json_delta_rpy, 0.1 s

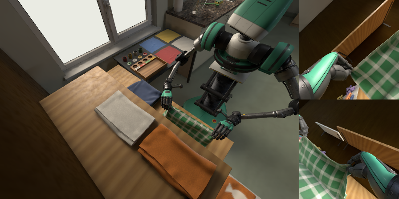R 620 -142 130, 64 49 -59, 48 35 81, 0, tips 17 52 123, 22 63 126, 3 45 125, -13 47 121, -28 49 109. L 592 182 136, 90 -6 -42, -40 21 -89, 0, tips 13 -49 122, 22 -52 126, 2 -51 128, -12 -47 122, -28 -49 109. Base. Camera 1042 139 949, -39 -43 -81, -69 72 -6

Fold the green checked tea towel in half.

{"right": {"position": {"x": -3.7, "y": 0.6, "z": -4.1}}, "left": {"position": {"x": -4.0, "y": -0.4, "z": -4.4}, "rotation": {"roll": -0.2, "pitch": 0.3, "yaw": -0.1}}}
